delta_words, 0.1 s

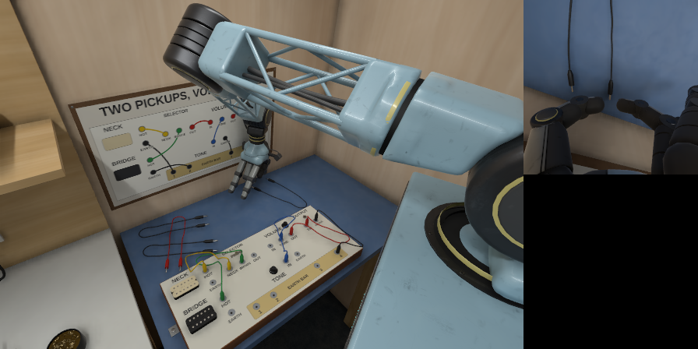R -10 669 889, -1 100 0, -56 -1 -83, 19, tips 0 -22 158, 30 125 157, 0 20 160, -30 123 159. Base. Camera 724, 1 59 81, 100 -2 0

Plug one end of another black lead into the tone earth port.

R right 7 down 21 near 6 ccw 5 open 1t500500501i500500500m500499500r500503497 B500500500
